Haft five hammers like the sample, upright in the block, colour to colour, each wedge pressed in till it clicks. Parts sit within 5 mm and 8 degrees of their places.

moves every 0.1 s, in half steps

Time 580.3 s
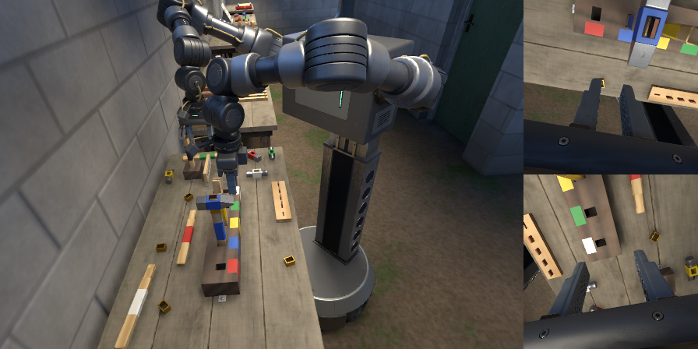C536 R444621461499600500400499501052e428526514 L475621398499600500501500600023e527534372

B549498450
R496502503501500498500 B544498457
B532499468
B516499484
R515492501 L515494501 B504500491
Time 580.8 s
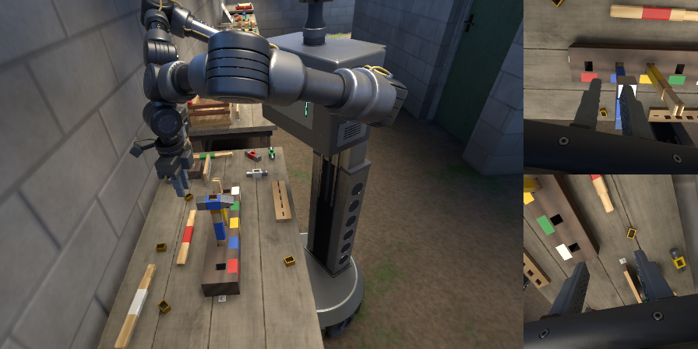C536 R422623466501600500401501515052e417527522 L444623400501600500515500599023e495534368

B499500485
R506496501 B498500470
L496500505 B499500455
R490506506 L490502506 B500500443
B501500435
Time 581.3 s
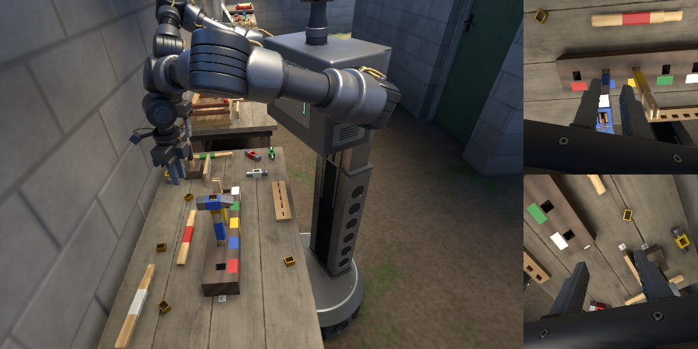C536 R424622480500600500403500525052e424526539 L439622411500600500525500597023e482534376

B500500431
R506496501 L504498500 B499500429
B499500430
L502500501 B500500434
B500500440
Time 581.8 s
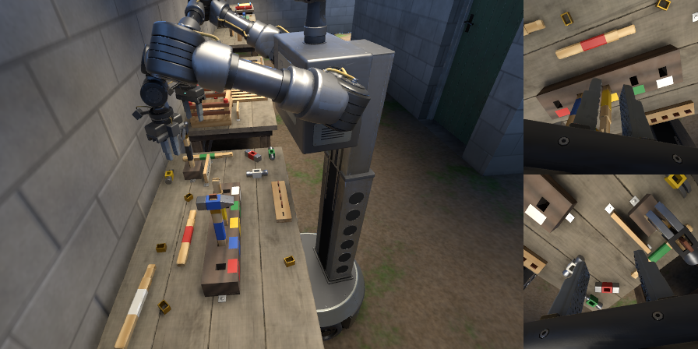C536 R431622517500600500414500552052e446527570 L425622447500600500552500586023e458534398

B500500450
B500500463
R503498495 L503498495 B500500478
B500500492
R497500492 L499500493
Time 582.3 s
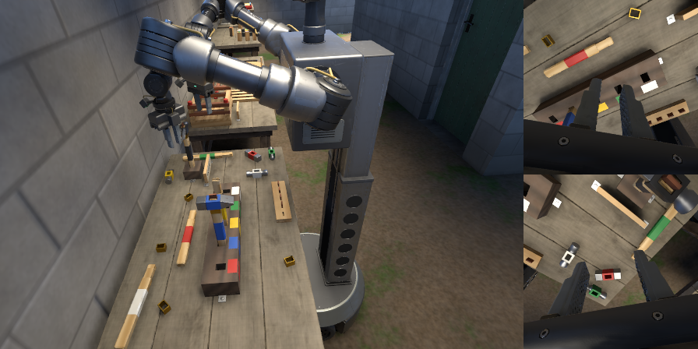C536 R437622531500600500421500562052e458527583 L423622463500600500562500579023e449534410

hold
hold
hold
R501502503 L502502501500500500531
R500510504499504502500 L502514496500504500500
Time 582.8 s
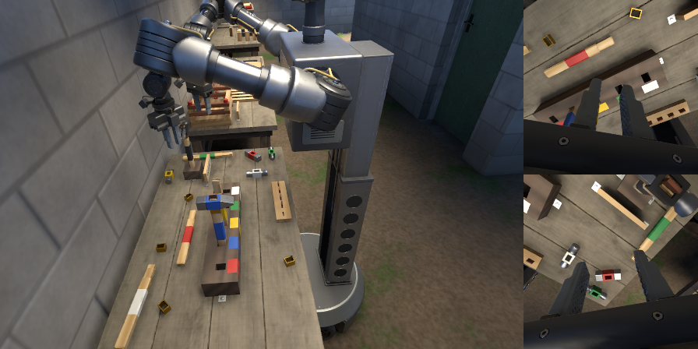C536 R436623531500600500421500562052e457527582 L422622462500600500561500579023e449534409

R497524512499508502500 L502532487500510500500
R493548528498516504500 L502560479500520500500
R488568548496524507500 L502584472500528500500
R488578561494528508500 L502600468500534500500
R488580570493528510500e519582571 L504606464500536500500
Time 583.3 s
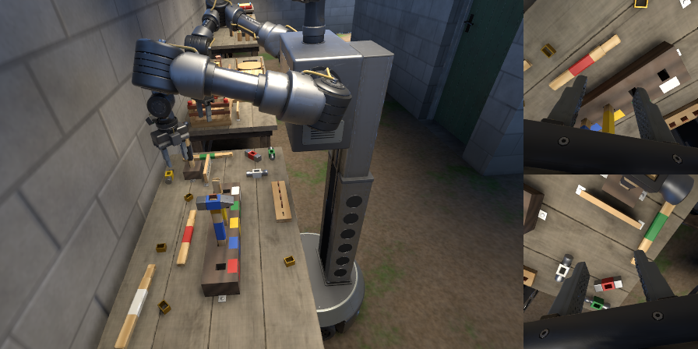C536 R435634537497600498430499572052e458537591 L423636457500600500573500568054e446543406

R488582570495530511500e523588571 L505608462500538500500
R487584567496530509500e528594570 L506608461500538500500
R487588563496530509500e531588560 L503608462502538501500
R488590561496530509500e532576549 L502608463502538501500
R488592556496530509500e527566536 L502608463499538502500
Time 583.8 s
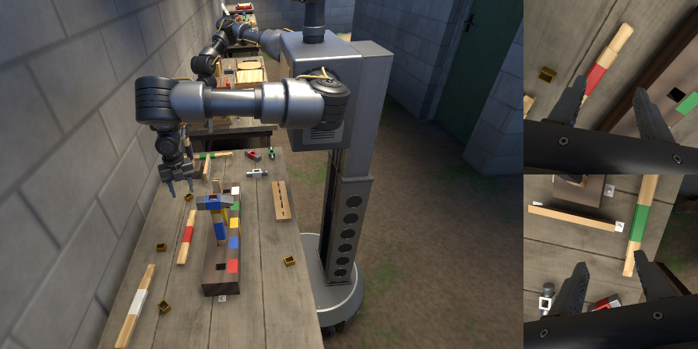C536 R431658556487599496454498589052e465560607 L424667447500600500593500536054e443561401

R489594550495530511500e515534519 L501606465499538502500e500580487
R491600542495530511500e523568522 L499604466500538500500e503596479
R490598535497530512500e531592524 L495596469502534501500e509596473
R495600529496528509500 L497574479500526500500e511578481
R494592522496526509500 L497546488499516502500
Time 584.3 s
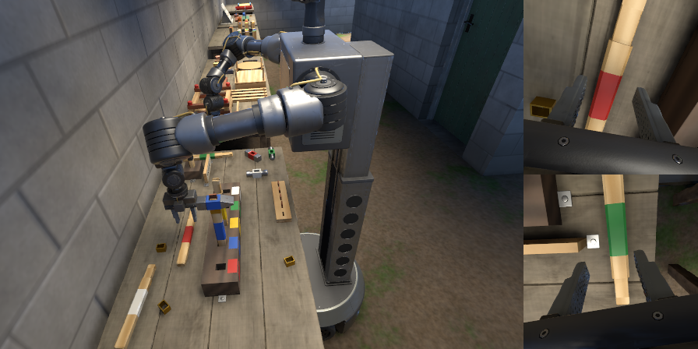C536 R429684567478597497479499598052e470578612 L423692439500600500600500506054e445583397

R497570512496520507500 L498522495499508502500
R498544504497512505500
R499520497 L500500500
R499506497499502502500
hold
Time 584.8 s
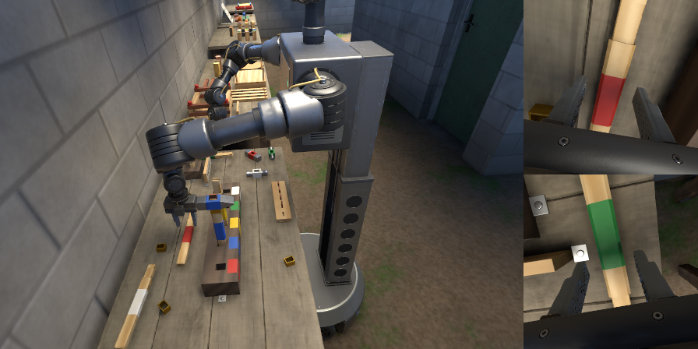C536 R428695569474597497489500599052e471586611 L423695438499600500600501503054e445586397

hold
hold
L502506501
L502516501501500498500
L504530502e508532502
L501538503e511544501
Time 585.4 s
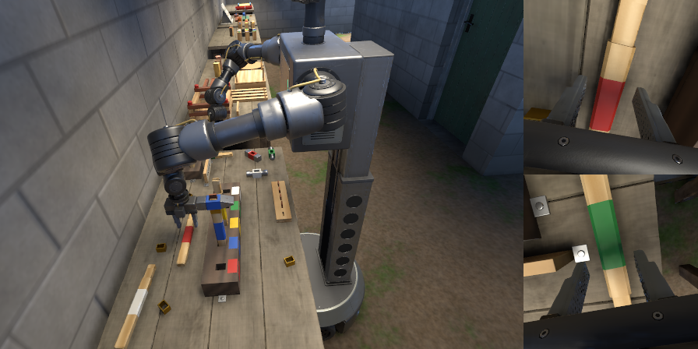C536 R428695569474596497490500599052e471585611 L423698438500600500600500503054e446589398

L502534501
L500524500502500501460
L500512500502500501460
L503506499500500500460
L500500500500500500460
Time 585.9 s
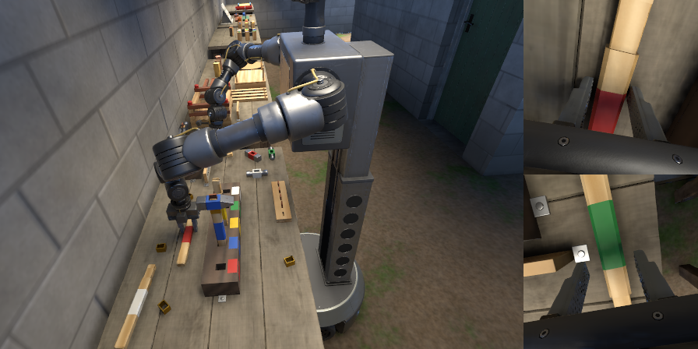C536 R428695569474597497490500599052e471585611 L424704439500600501600500503034e447594398

L500500500500500500466
hold
L500498500
L500488500
L498474499504500502500
L496448498511500501500
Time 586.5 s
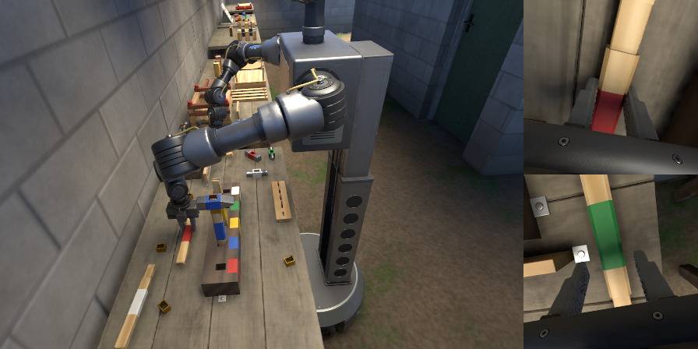C536 R428695569474597497490500599052e471586611 L423702439500600501600500503029e447593396

L494428495520500501500
L493414488529500501500
L494410481538500501500
L497410474542500501500
L501412467542500501500
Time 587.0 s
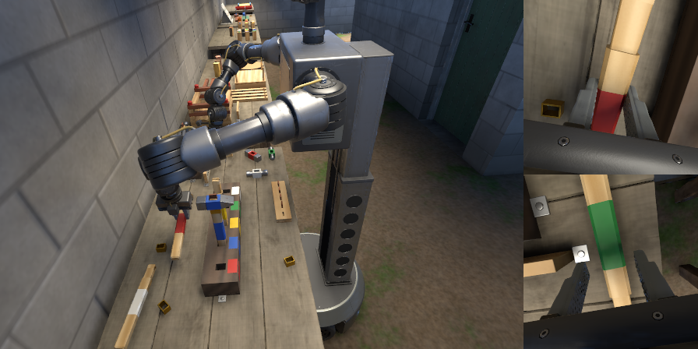C536 R428695569474597497490500599052e471586611 L422683436499597524600500503029e451581372

L505418458539500501500
L510422452539500501500
R502500501 L515426447539500501500
L519430443542500501500
L524438436542500501500
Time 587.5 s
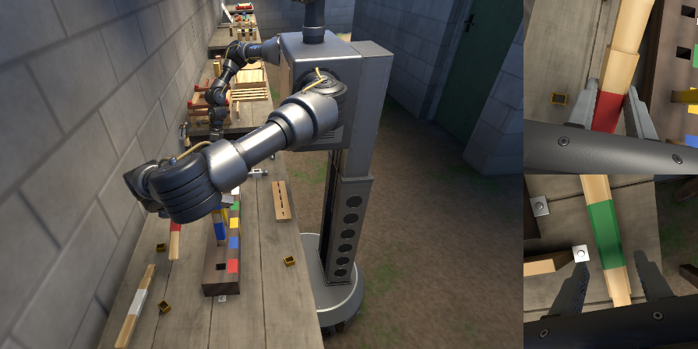C536 R428695569474597497490500599052e471586611 L424663424498582557600500503029e470577344

L528444434539500501500
L532448431539500501500
L536452431539500501500
L541458431539498501500
L545462431540498500500
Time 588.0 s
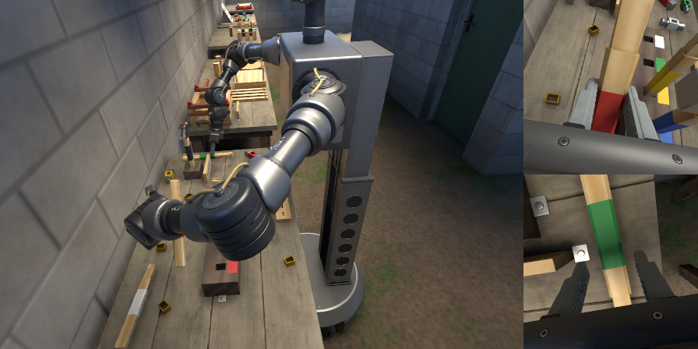C536 R428695569474597497490500599052e471586611 L432649407497557582600500504029e492579327

L551468432540500500500
L558474435539500501500
L567482441541500502500
L572488448541500502500
L577498466539500501500
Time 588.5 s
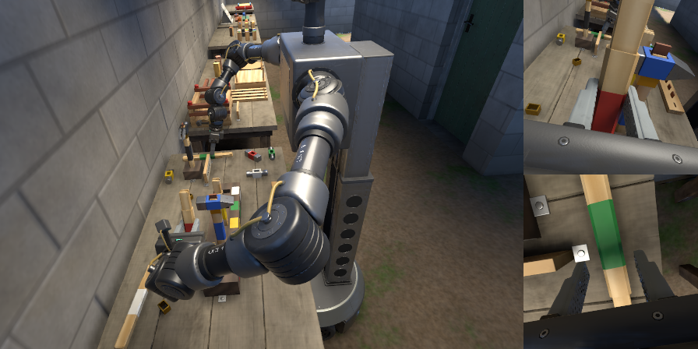C536 R428695569474597497490500599052e471586611 L447642390495524597600500505029e511583320

L577504484535500501500
L563506498527500500500
L540506504518500500500
L520504505
hold
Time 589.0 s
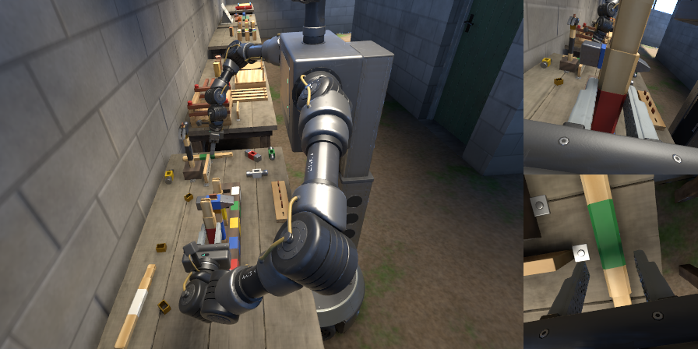C536 R428695569474596497490500599052e471586611 L462643387495500600600499505029e519589319

hold
hold
hold
R500506500 L499504502
R502516501 L499510502502500501500
R502530501501500498500 L500520500
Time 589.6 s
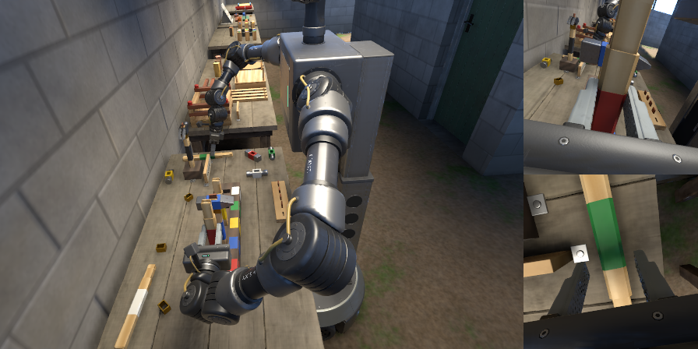C536 R429696569474597497490500599052e471586611 L462644387495500600600500505029e519590319

R501538503 L502528501
R499534502 L502538501
R500524500500500500460 L500546500
R500512500500500500460 L499554502
R500506500500500500460 L501556503
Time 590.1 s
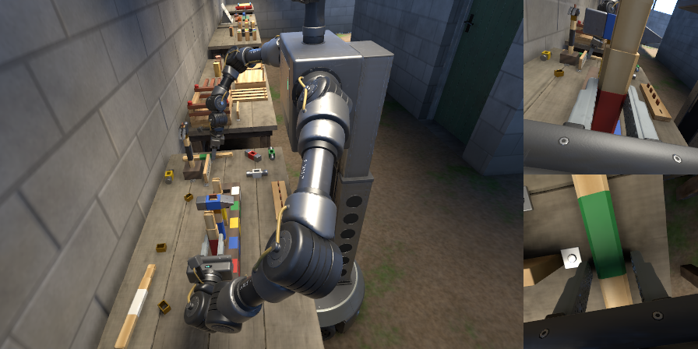C536 R429703569475597498490500599038e469591608 L462656387495499600600500505029e515597322

R500502500500500500460 L502544501
R500500500500500500469 L500530500
L500514500
R502498501 L502504501499500502523
R502488501 L501500498
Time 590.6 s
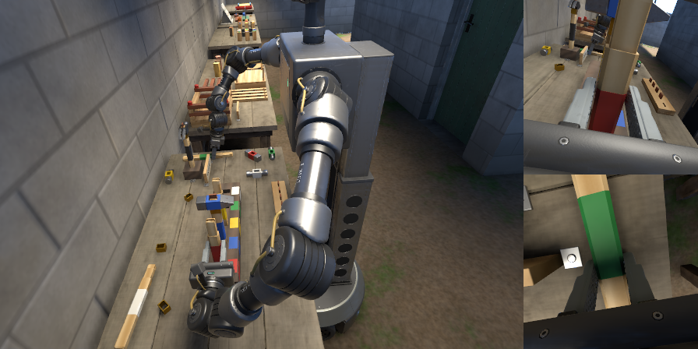C536 R429703569475597498490500599029e469591608 L462662387495499600600501505042e513602324

R502474501498502499500
R507450499494508495500
R519430498488512488500 L502500496
R525418494485518481500e516444526 L502500487
R530416488482522478500 L502500474498498499494
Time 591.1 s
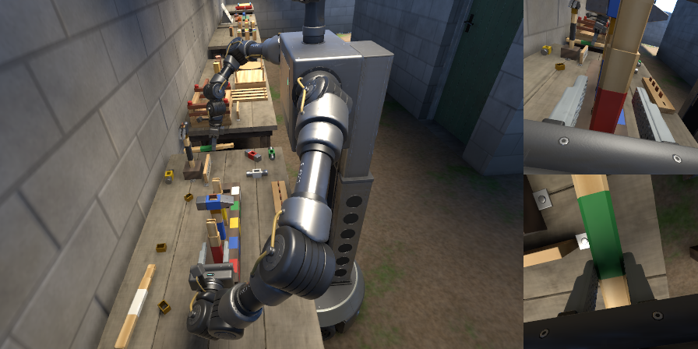C536 R432690569482598492498508600029e473583613 L462661386495499600600501505052e514602324

R534416476479524474500 L496502458495498497500
R535418464477524473500 L490506448489496495500
R533424451479524474500 L478510458480492490500
R533428442479524474500 L467518473471486486500
R533436434479524474500 L461522485466486483500
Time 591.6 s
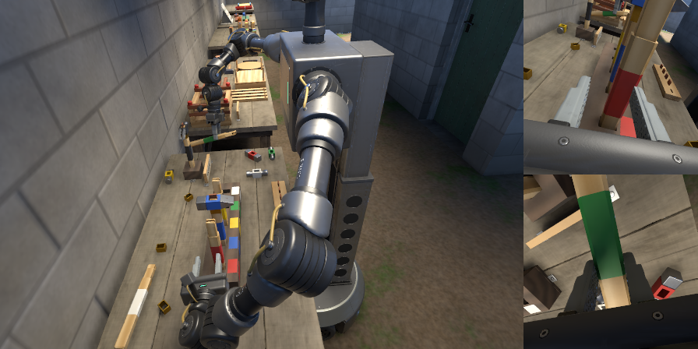C536 R440670559500597476523523595029e475574616 L458664376490513599599495511046e513596323

R532442426477524473500e489484495 L459524489464486482500
R531450419477522475500e488486492 L460526491464486482500
R528454416477522475500 L460528491466484483500
R527458413478524476500 L461528492466484483500
R526462410479524474500 L461528492465486485500
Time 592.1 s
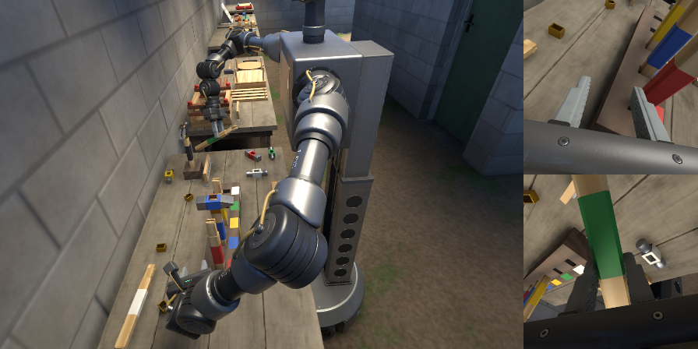C536 R448656536515588454551533580029e472571614 L447671373481547586595485529046e509588322

R524466409478524476500 L462528490463486484500
R522468409477524475500 L462528490464486482500
R522470409477524475500 L462528490466484483500
R522474409478522476500 L462528490466486483500e462480515
R521476408478522476500 L463528489466486483500
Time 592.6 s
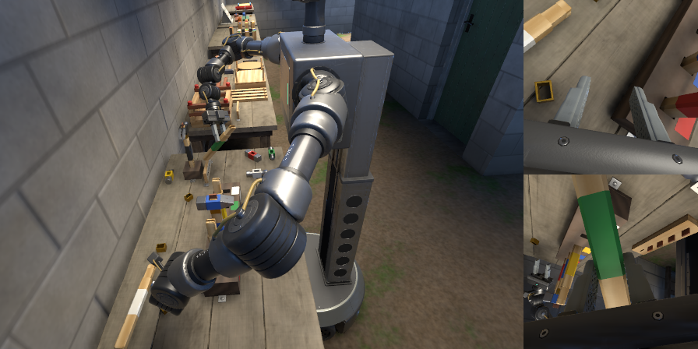C536 R454649512521573435573533561029e468577610 L437679371480574564587484546046e501583324

R519476407478524476500e480528477 L464528487466486483500
R519478407478526476500 L467528486464484482500
R519480407478524476500 L468528484463484484500
R516482408478524476500 L469528482465486485500
R516482408478524476500 L470530483466486483500
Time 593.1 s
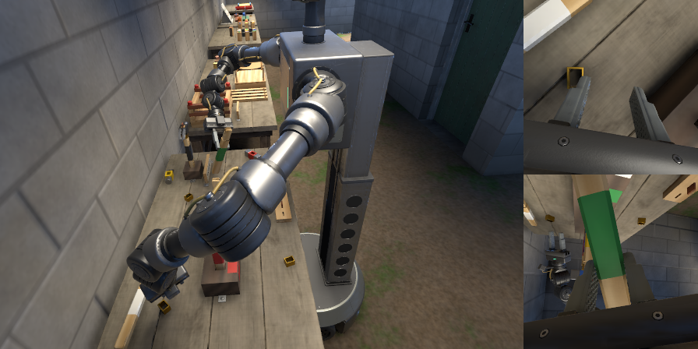C536 R458644490520556420588525540029e463587603 L429686367485591539579488560046e487582330

R514484407478524476500 L470530483466486483500
R513486406478524476500e487564458 L471530481464486482500
R511490405477526475500e488566452 L474530481464486482500
R507494408478526476500 L477528482468486484500
R498504412480522477500 L484522488475488488500
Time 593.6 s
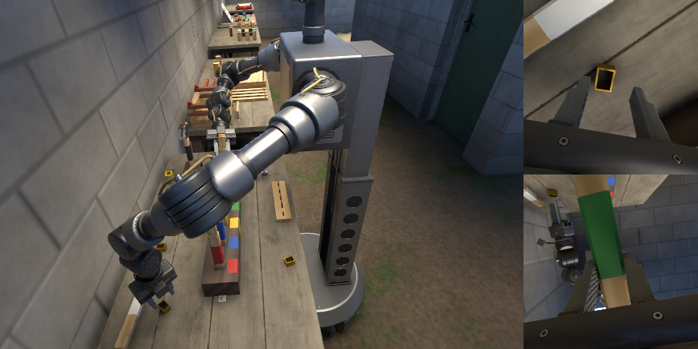C536 R461641464511534407599507514029e460603592 L421694362497600507568497573046e471584345

R491510418483520480500 L488516492482492491500
R489512437488514488500
R491510460494508495500
R494508481
R499504493500502500500
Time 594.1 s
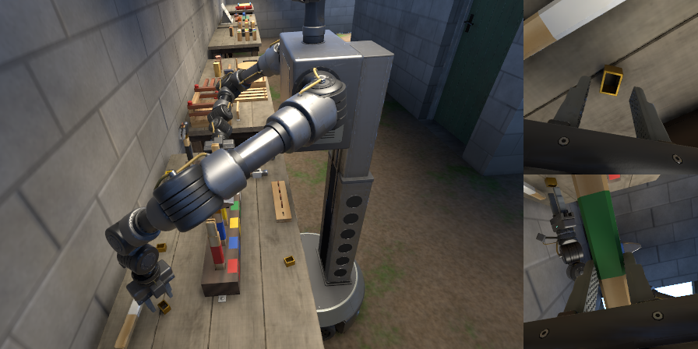C536 R459644452505526404600500506029e459615581 L420695361500600501567499575046e466585350

hold
hold
hold
R499506502 L501508498498500499500
R499512502497500501500 L501516498
R499520502 L502530501
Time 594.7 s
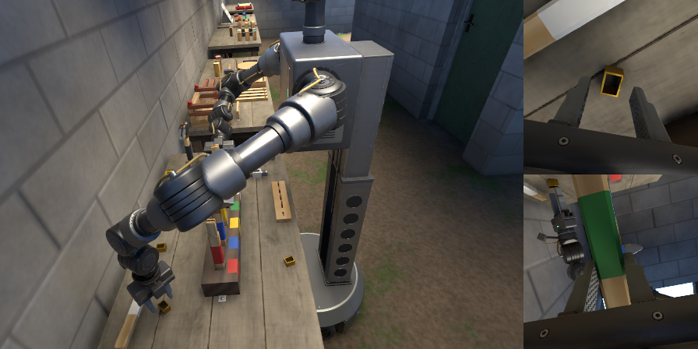C536 R459645452505526404600500505029e460616581 L420697361500600500567500575046e466586351

R501528503 L502538501499500502500
R502538501 L502534501
R500548500e510518494 L500524500500500500460
R500554500 L500512500500500500460
R500554500 L500506500500500500460
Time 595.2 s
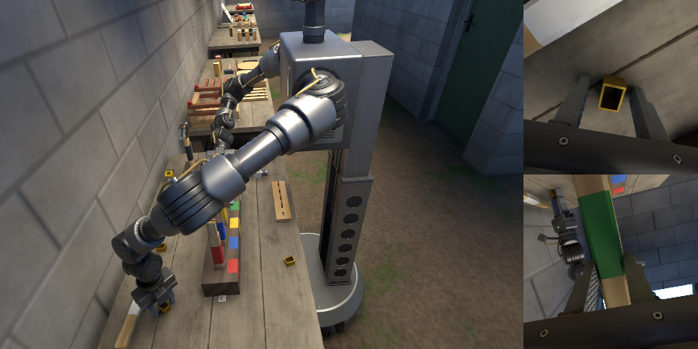C536 R459656452505525403600500505029e463621580 L420704361500600500567500575044e465592353

R500546500 L500502500500500500460
R500532500 L502500501500500500471
hold
R502504501500500500523 L500496500
L498484504500498500500
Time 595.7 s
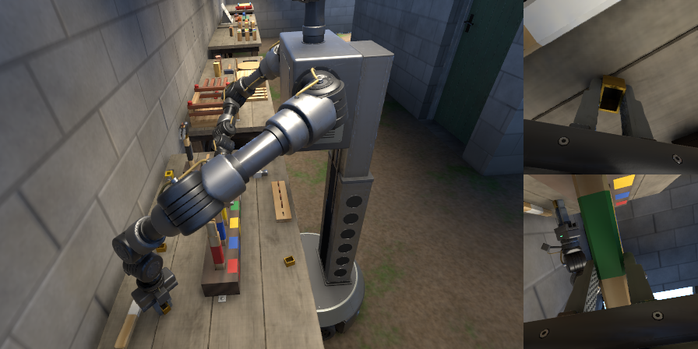C536 R459663452505525403600500505029e465624578 L421704361500600500566500575022e465592353

R501500503 L496468507
L493442523500492500500
R500498504 L491418540500486500500
R499496511 L498408559500480500500
R498494521 L505408572500478500500
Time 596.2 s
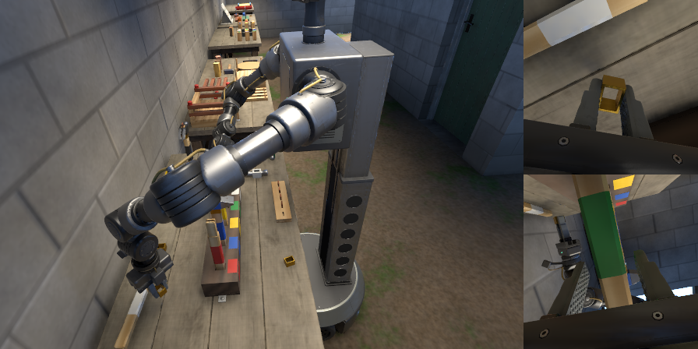C536 R459663452505525403600500505052e465624579 L419691367499600500561501579022e465582350

R497490534505498503500 L512412579500478500500e490448502
R494488539511494505500 L518416582501476498500e487448509
R484496528517488511503 L525420586501476498500e485456513
R472508511524484514500 L530424584501476498500
R460518505530482517500 L533426583501476498500
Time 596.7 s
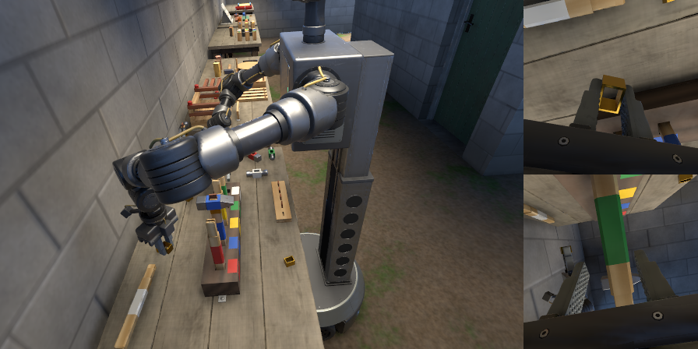C536 R456661460509534406599505511053e460615583 L424669388499600500543501590022e463570352

R453526506532480516500 L535426584501476498500
R451530509532480516500 L538428586501478498500e476442540
R450532511531480518500e450442447 L542426587500478500500e476424549
R451534514531480518500e454442444 L548428584498476499500e477422551
R453534515531480518500 L554432580501476498500e482436551
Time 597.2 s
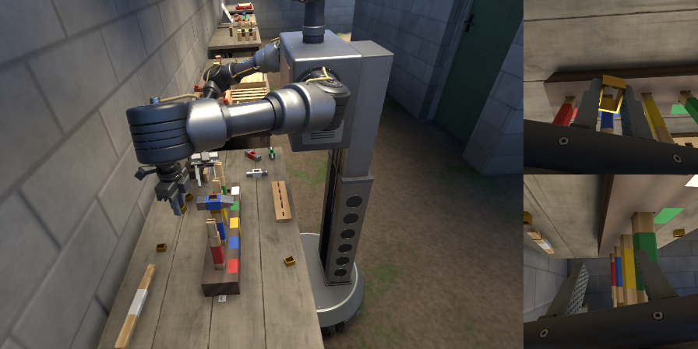C536 R443669462517562424593514533055e447601571 L435648411499600499521501598022e458554361

R455536516533480518500 L560434578501476498500e485432553
R456536516531482518500 L565438572501476498500e490430553
R456536521532482516500 L577448565501476498500e493442550
R455538525531480518500 L585460555501478498500e494458544
R455538525533480518500 L575476534501482498500
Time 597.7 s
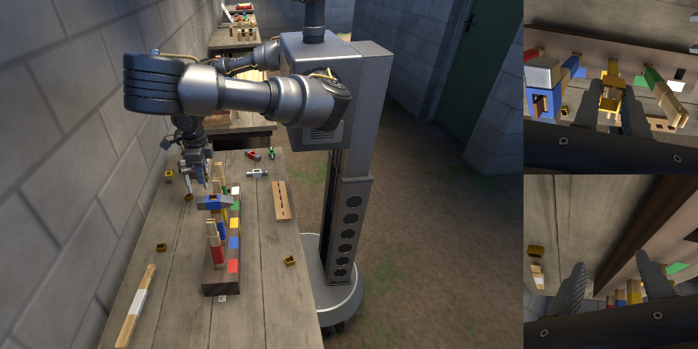C536 R432678467518582445585515551055e440590555 L451635428499600499502501600022e455539374

R458538526533480518500 L553492515501488498500
R460538527533480518500 L529500505
R460538532531480518500
R463538535531482518500
R465536541531482518500
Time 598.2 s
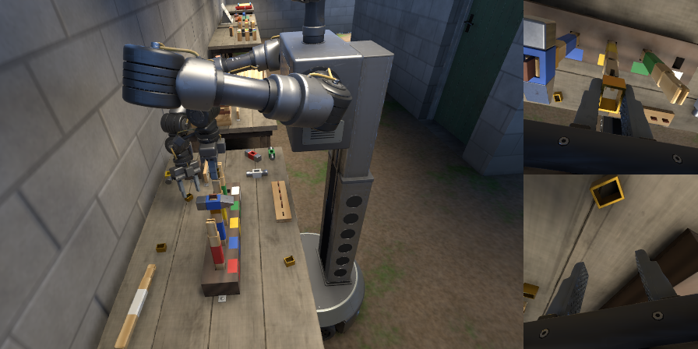C536 R421689475511597476570509570055e438586537 L460633431500600500495500600022e455538376

R465532543531482518500
R467530544530482517500
R473522538522486513500
R481514529514490507500
R490506515507496504500
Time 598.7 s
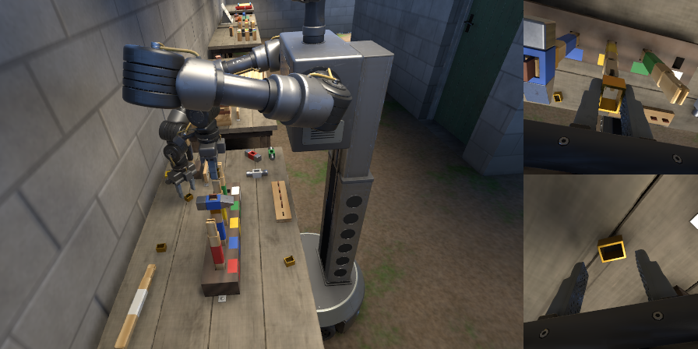C536 R413695485501600499559501581055e439586526 L460633431500600500495500600022e455538376

R497502505
hold
hold
hold
R501508498 L500504500
R503518499e504524500 L500510500
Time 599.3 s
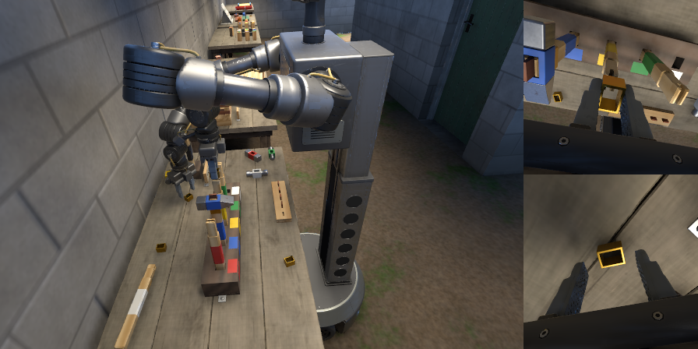C536 R413696486500600500559500581055e439587526 L460633431500600500495500600022e454538376

R503530499e509538500 L498518499500498500500
R501538503e511540496 L499524497
R500534500 L500534500
R500522500502500501460 L500544500
R500512500500500500460 L500550500
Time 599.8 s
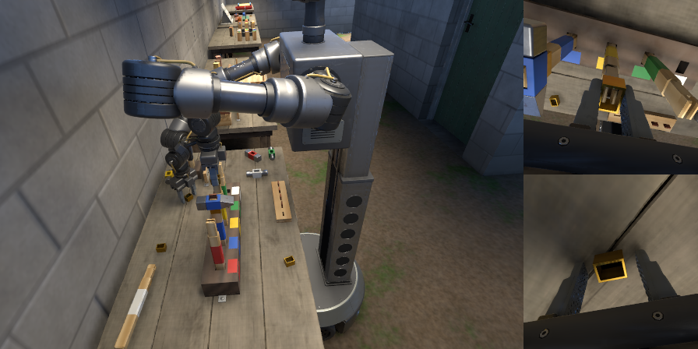C536 R413704486500600500559500581055e442595524 L460641431500600500494500600022e452545377

R500506500500500500460 L501550498
R500502500499500502460 L502540501
L502526501
R500500500500500500500 L502512501
L500504500502500501518
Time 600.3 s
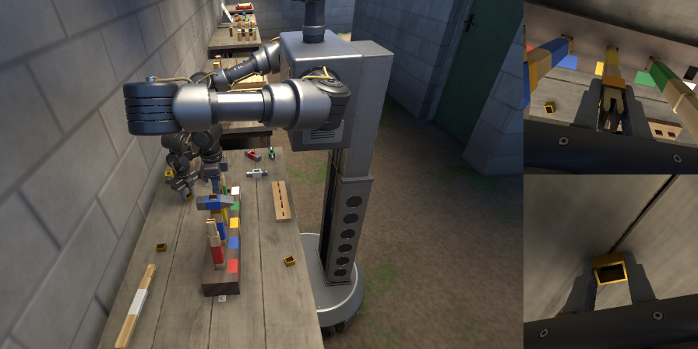C536 R413705486500600500559500581031e442595524 L460649430500600500494500600022e450553378

L498500499
hold
L499498502
R500498500 L501496503
R502488501500502500500 L502490501
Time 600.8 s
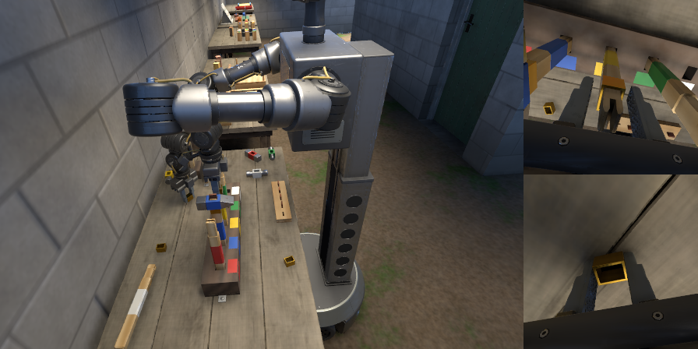C536 R413705486500600500559500581031e442595524 L460649431500600500494500600040e450553377

R503470499500504500500 L501478498
R505440498500510500500 L500456500e512454499
R511414496500518500500 L498440499500500500506
R521396494500526500500 L486442502
R527392491500528500500 L469462500
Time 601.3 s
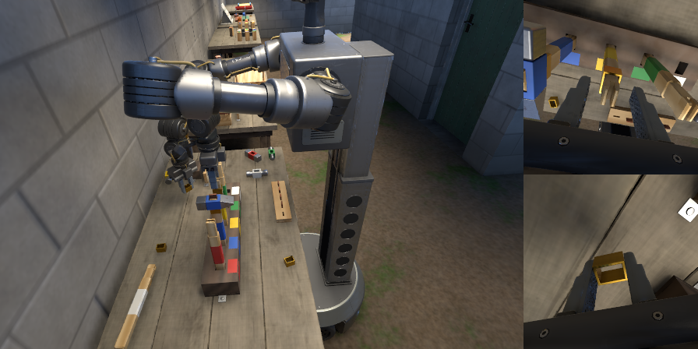C536 R414691485499600500567500575031e438584531 L459640430499600500494499600046e453543376

R534392485501530498500 L444500492
R541396480501530498500e494434513 L423532485
R549400473501530498500e496434503 L412554479e493526492
R554402466501530498500e500426491 L411566477e488548501
R560408463501530498500e504426478 L418572477e487562500
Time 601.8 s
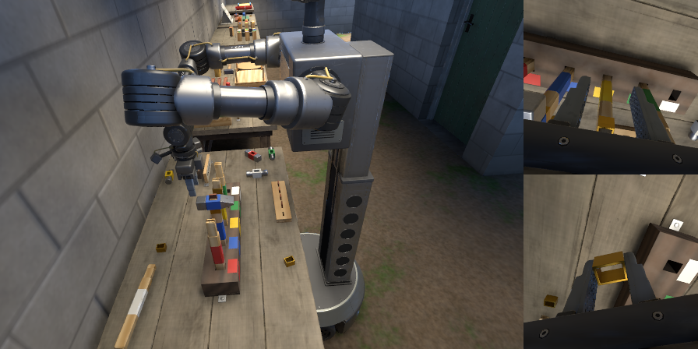C536 R426661479499600500585501552031e437566534 L440646427500600501494499600046e452548374

R562410459501532498500e509422469 L422576477
R568416453501532498500e514424458 L422580477499498502500
R571422446499530497500e520422450 L427584480
R574430440498530499500e526424442 L431590482
R573438438501530498500 L436590484
